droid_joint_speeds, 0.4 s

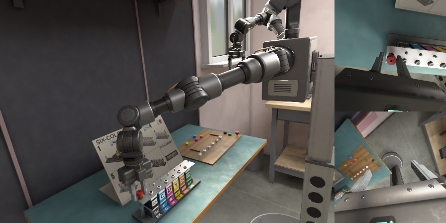R joints 144 38 -125 125 -68 34 -164, 420 -280 430, 0 -1 -100, -42 -91 0, 110. L joints 75 60 -120 16 -67 38 46, 378 800 120, 0 0 -100, -17 -99 0, 34. Torso joints 906. Base. Camera -133 1209 606, 61 -74 -28, -78 -61 -10

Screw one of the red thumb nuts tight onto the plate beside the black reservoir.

[0.00, 0.00, 0.00, 0.00, 0.00, 0.00, 0.00, 0.00, 0.00, -0.01, 0.03, -0.02, -0.03, -0.03, 2.16, 0.69, -0.001, 0.000, 0.000, 0.000]
